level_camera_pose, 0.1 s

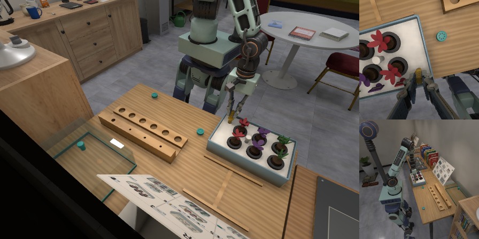R 238 516 536, 1 100 -1, -85 2 53, 15. Camera 644, 2 73 69, 100 -3 0
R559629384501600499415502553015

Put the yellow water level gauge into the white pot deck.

R559630384501600499415502553009
